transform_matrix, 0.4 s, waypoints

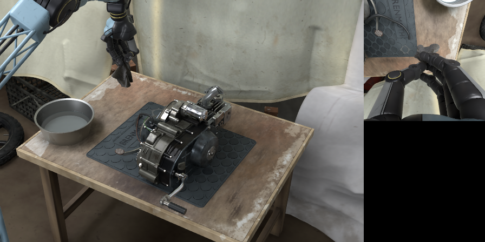R 675 -617 796, 8 -9 -99, 79 62 1, 0, tips 0 -9 174, 30 -3 175, 0 14 182, -30 -2 175. Camera -1078 -326 1810, 77 -23 -59, -27 -96 2
matrix: -0.612 0.787 0.081 0.675 0.781 0.617 -0.093 -0.617 -0.123 0.007 -0.992 0.796; gripper: 0.000; thumb: 0.000 -0.009 0.174; index: 0.030 -0.003 0.175; middle: 0.000 0.014 0.182; ring: -0.030 -0.002 0.175

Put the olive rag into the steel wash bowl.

matrix: -0.614 0.787 0.058 0.652 0.784 0.617 -0.071 -0.551 -0.091 0.002 -0.996 0.798; thumb: 0.000 -0.002 0.171; middle: 0.000 -0.002 0.176
